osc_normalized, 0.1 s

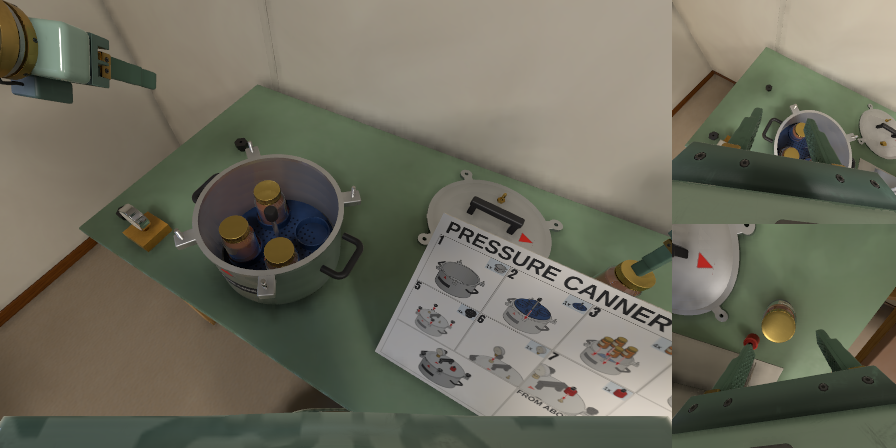R 364 -556 147, 0 0 -100, 8 -100 0, 86. L 511 272 393, 71 -18 -68, -24 -97 0, 59. Base. Head 0 56. Camera 131 0 619, 56 0 -83, 0 -100 0

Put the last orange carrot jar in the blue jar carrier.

[0.013, 0.013, -0.062, 0.000, 0.001, 0.014, -0.40, 0.000, 0.000, 0.000, 0.000, 0.000, 0.000, -0.07, 0.000, 0.000, 0.000, 0.000, 0.000]
